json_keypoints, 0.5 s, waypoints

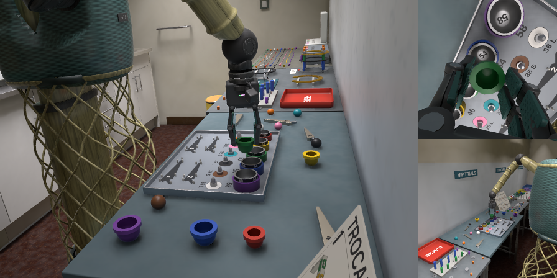R 701 -302 110, 0 0 -100, -97 -26 0, 46. Base. Camera 919 -1125 431, -34 87 -35, 94 33 -9
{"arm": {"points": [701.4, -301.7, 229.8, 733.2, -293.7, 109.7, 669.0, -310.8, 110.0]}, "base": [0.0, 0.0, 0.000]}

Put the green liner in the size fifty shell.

{"arm": {"points": [712.9, -233.5, 215.8, 740.1, -226.3, 95.7, 685.2, -241.1, 95.8]}, "base": [0.5, 0.0, -0.001]}
